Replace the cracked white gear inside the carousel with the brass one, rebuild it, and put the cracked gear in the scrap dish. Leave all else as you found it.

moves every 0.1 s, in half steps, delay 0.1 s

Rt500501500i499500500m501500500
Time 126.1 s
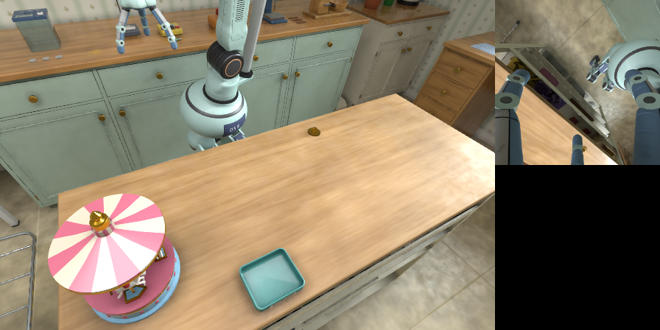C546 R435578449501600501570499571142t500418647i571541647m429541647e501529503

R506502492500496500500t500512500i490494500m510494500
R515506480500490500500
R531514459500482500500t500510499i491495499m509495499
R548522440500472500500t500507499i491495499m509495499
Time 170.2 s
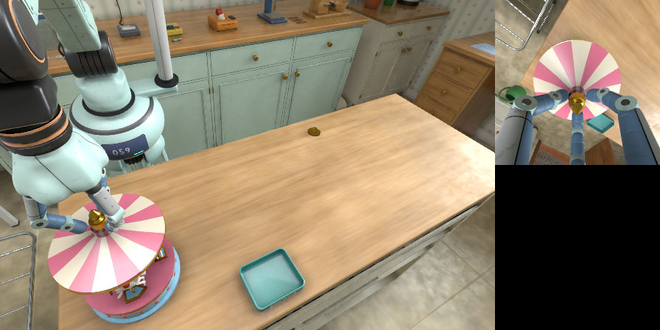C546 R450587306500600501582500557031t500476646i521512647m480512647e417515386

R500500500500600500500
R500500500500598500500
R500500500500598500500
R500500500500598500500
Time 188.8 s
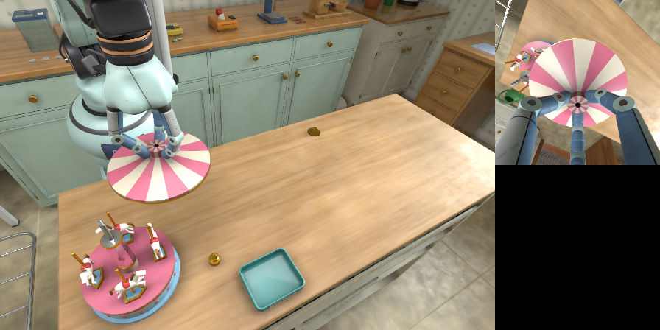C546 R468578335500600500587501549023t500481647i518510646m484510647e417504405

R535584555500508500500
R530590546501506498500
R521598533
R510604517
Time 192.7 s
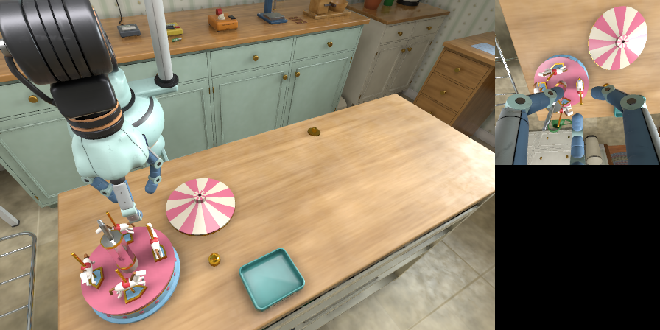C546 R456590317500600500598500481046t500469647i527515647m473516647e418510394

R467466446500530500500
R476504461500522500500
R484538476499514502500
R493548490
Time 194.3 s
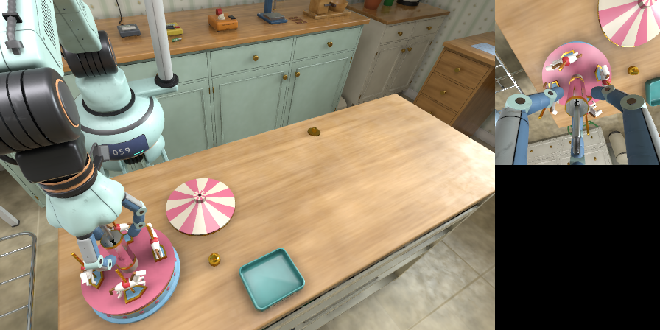C546 R450604306500600500592500461046t500469647i527515647m473516647e418518384

hold
Rt500505500i495497500m504497500
hold
Rt500505500i495497500m504497500
Rt500505500i495497500m505498500
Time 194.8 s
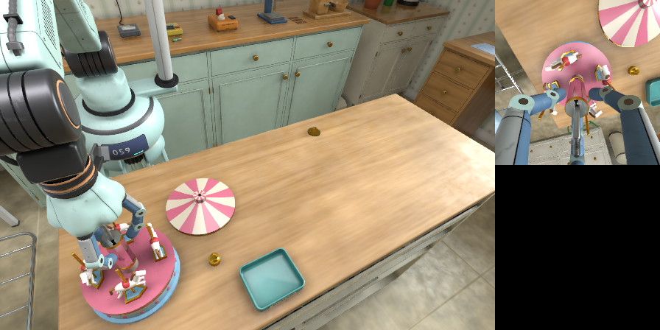C546 R450605306500600500592500461038t500473647i523513647m476514647e418518383

Rt500505500i495497500m505498500
Rt500505500i495497500m505498500
Rt500505500i495497500m505497500
Rt500501500i498499500m501499500
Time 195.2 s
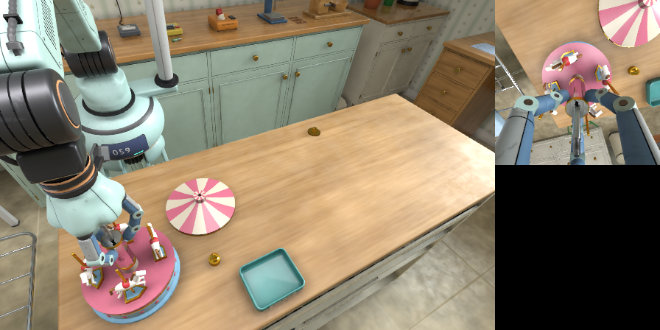C546 R450604306500600500592500461028t500478647i519510647m481512647e418518383

Rt500506497i492496496m507495496
Rt500511495i486492492m514492493
Rt500515493i481489489m518489490
Ri482490490m518490490
hold
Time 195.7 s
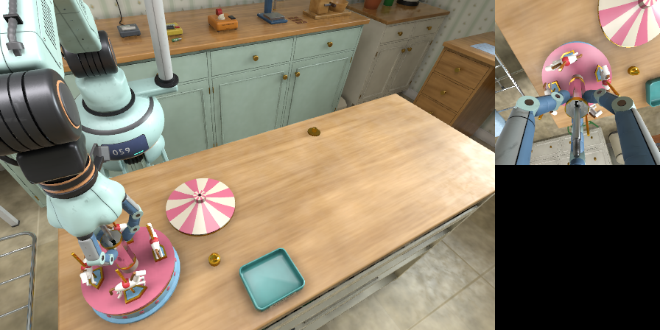C546 R450605306500600500592500461025t500479646i517509646m482510646e418518383

Rt500509496i488494494m512493494
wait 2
R500492500
R500480500
R500462500
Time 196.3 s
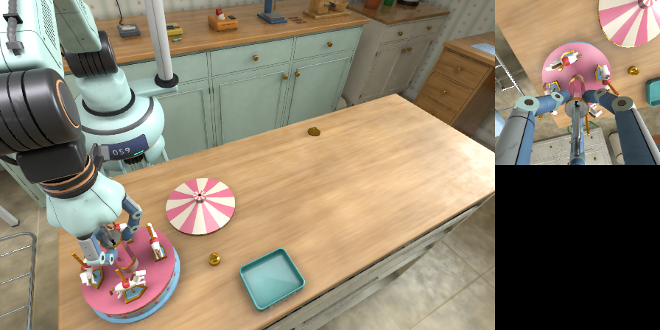C546 R450604306500600500592500461025t500479646i517509646m482511646e418518384

R500446500
R500432500
R500426500
R500424500
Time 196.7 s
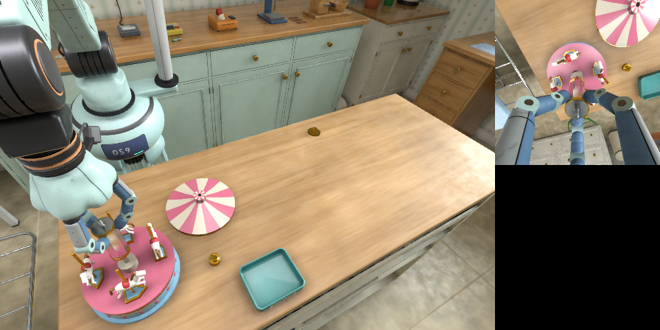C546 R450593306500600500592500461025t500479646i517509646m482511646e417516386

R500422500t500511496i486493493m514492493
R500424500t500512495i484492492m516491492
R500430500t500514494i482492491m517490491
R500446500
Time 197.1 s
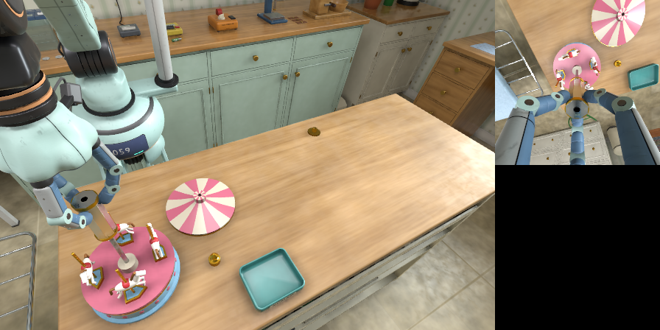C546 R450576306500600500592500461025t500479646i517509646m482511646e416515387

R502466501
R503484499t500513494
hold
R500500500
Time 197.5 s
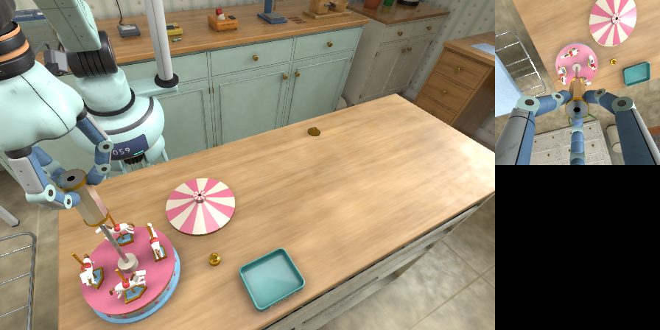C546 R450568306500600500592500461025t500480646i517509646m482511646e417515386

hold
R500498500
R499486502
R497476507
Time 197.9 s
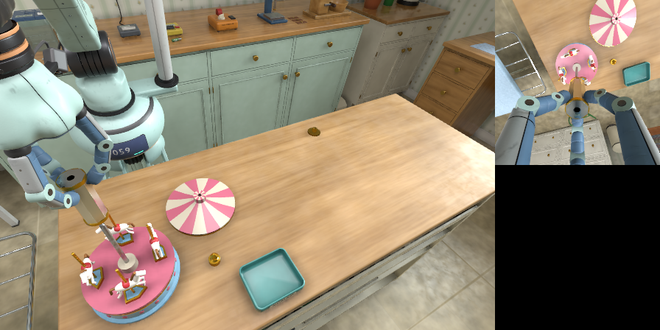C546 R450567306500600500592500461025t500480646i517509646m482511646e417515386

R492490527500506500500
R488514547500512500500
R485542565500516500500t500511495i484492492m516491492
R483564573500518500500t500513494i483491490m518490490
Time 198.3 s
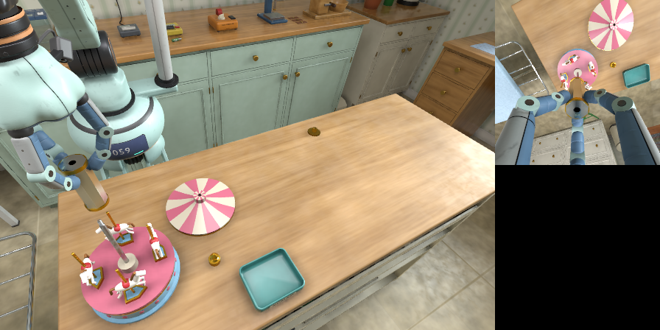C546 R448567313500600500590500455025t500480646i517510646m482511646e415510392

R482580575500520500500
R482584571500518500500
R484588567502516501500
R485590563502516501500
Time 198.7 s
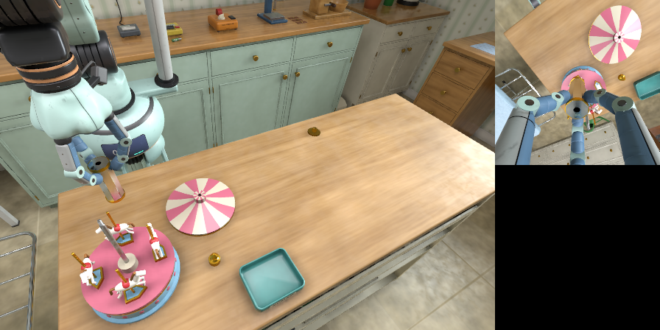C546 R444585329500600499583499444024t500480646i517509646m482511646e410502406

R485594559500516500500
R486594557500514500500
R487594555500512500500
R488590552500512500500
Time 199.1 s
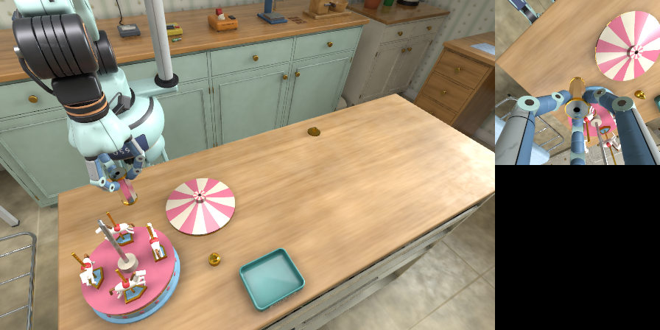C546 R441605342500600499576500435024t500480646i517509646m482511646e409499410

R490572537502510501500
R495554522502506501500
R498538510t500511495i485494493m515491492
R499522502t500509496i488495494m512492494
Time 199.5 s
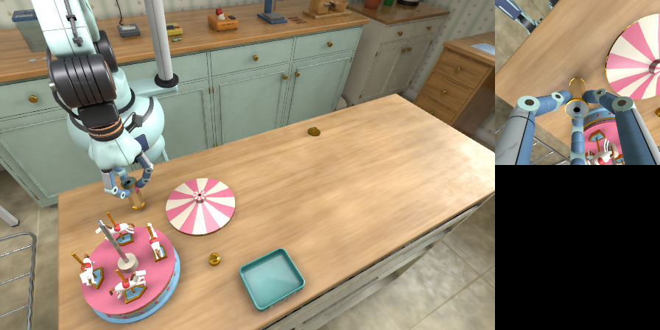C546 R440620349499600500571500430024t500480646i517509646m482511646e410500408

hold
R500502500
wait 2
Rt500507497i490496496m510494495
Rt500502499i496498499m504498499
Rt500499500i501501500m499500500
Rt500497500i503502500m497502500
Rt500495500i504503500m496502500
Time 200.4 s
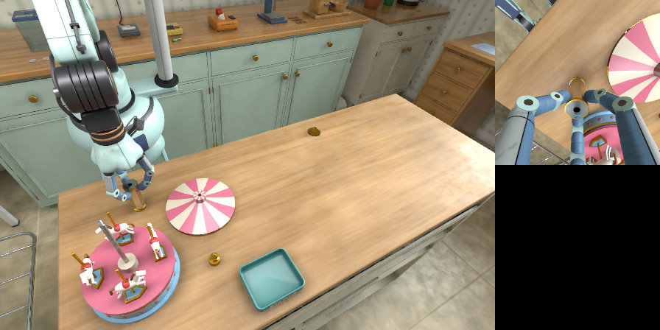C546 R440622349499600500572500430027t500478646i518510647m481511647e411501407

Rt500492500i508505500m493504500
Rt500494500m495503500
hold
Ri502501500
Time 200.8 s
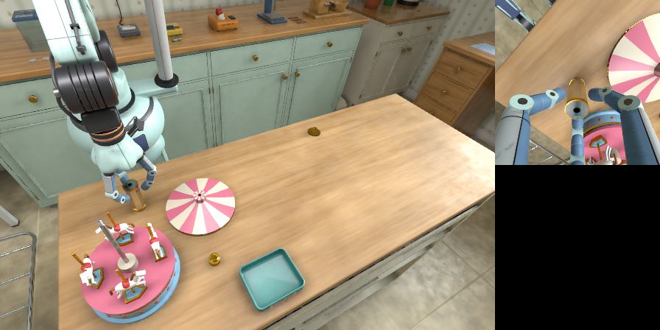C546 R440622349499600500572500430042t500471646i524514646m475515647e411501407

hold
hold
R500486500t500503500i496498499m504498499
R499468497t500512496i485491494m515491494
R501442494498502499500t500505499i493496498m507496498
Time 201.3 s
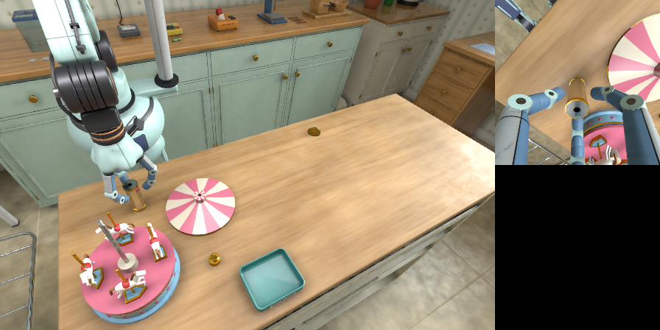C546 R440621349499600500572500430043t500471646i526515646m474515646e410501408

R502422486496504498500t500513495i484491493m516491493
R503420462495512496500t500494502i508504503m492504503
R508430438493520495500t500493503i509505504m491505504
R509450419490524493500
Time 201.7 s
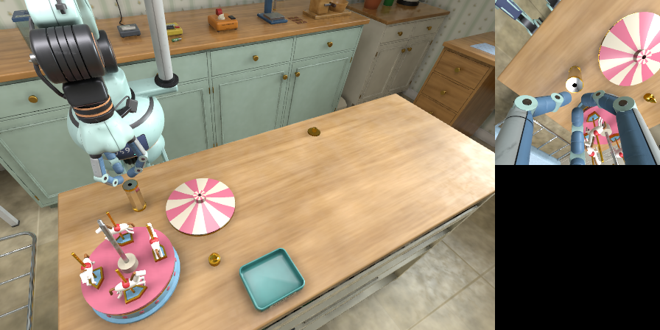C546 R440606345501600497568497427017t500481643i513508642m487507642e407498414

R511462409489526491500
R511470411489526491500t500499500
R508478423489524491500
R506492446492516494500
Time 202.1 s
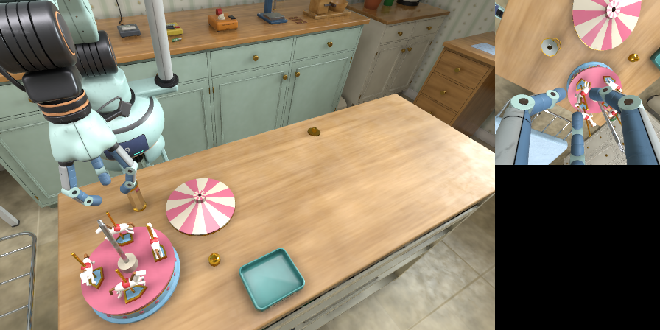C546 R442597326506599490553488416039t500472647i524514647m476514647e409501407

R505504469495510496500
hold
hold
hold
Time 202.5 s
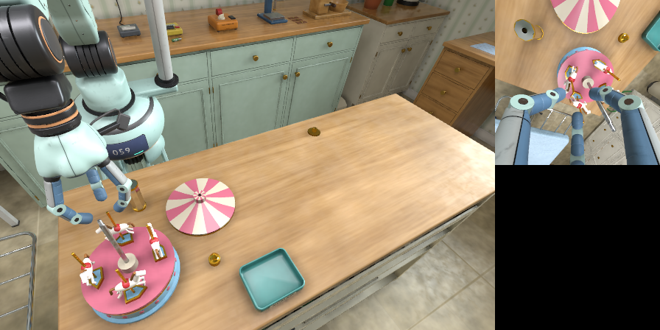C546 R443596318508599486545484412040t500472646i524514647m476514647e409503403

R500514500499502502500
R503532499
R503550499500502500500
R502562501498504499500
